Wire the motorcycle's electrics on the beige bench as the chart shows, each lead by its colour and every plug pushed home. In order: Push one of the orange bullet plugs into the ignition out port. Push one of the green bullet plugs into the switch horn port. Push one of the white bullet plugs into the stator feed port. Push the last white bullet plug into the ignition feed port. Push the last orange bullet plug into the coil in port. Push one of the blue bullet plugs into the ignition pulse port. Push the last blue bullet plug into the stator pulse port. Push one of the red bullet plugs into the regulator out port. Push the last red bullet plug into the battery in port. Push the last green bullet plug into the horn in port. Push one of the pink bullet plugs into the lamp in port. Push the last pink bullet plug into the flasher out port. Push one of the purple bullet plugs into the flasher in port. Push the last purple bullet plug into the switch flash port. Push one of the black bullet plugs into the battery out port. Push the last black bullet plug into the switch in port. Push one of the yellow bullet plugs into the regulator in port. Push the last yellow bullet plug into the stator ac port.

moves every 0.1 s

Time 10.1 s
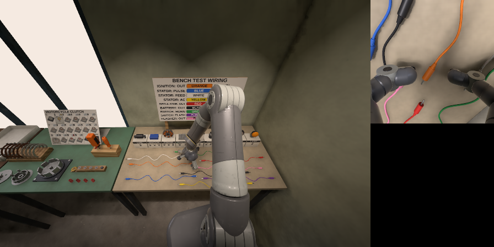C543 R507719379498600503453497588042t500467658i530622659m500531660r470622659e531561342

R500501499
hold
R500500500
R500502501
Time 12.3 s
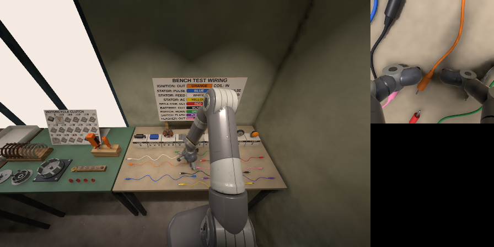C543 R506725381499600503453497588023t500474658i530621660m500520660r470621660e528566346

Rt500504500m500495500
Rt500504500m500495500
Rt500504500m500495500
Rt500504500m500495500
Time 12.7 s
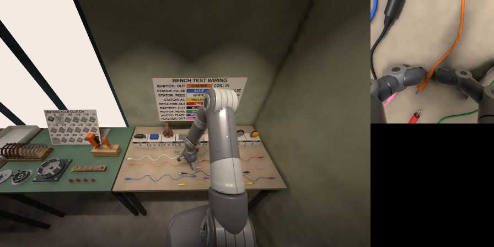C543 R506726381499600503453497588013t500478658i530621660m500514660r470621660e528566346

Rt500504500m500495500
Rt500504500m500495500
Rt500505500m500495500
Rt500502499m500496498
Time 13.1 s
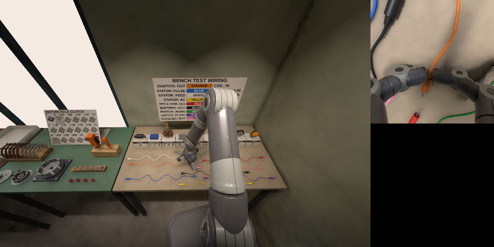C543 R506725381499600503453497588004t500482658i530621660m500509660r470621660e528566346

Ri500502498m500497497r500502498
Rt500503498i500501499m500495497r500501499
Ri500500499m500496499r500499500
Rt500503499i500499500
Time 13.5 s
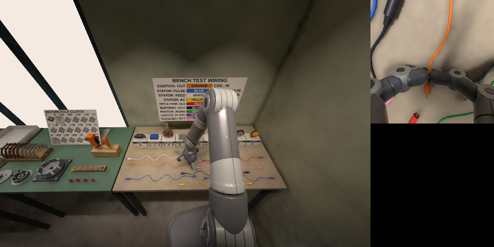C543 R506726381499600503453497588000t500483657i530619662m500506658r470619662e528566346

R500497499r500500499
R500494499t500503499i500502498r500502498
R500490500i500503497m500496498
R499486500t500504499i500503497m500495498r500503497
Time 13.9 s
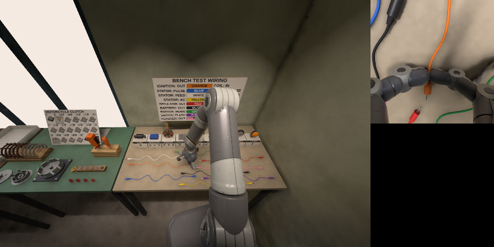C543 R506723381499600503453496588000t500484657i530613666m500506659r470613667e529564344

R492478502499498500500i500503498r500503498
R482472504499495500500t500505498i500503498m500494497r500502498
R470471506500492500500t500506498i500503498m500492496
R460474508500488501500t500506497m500491495r500501499
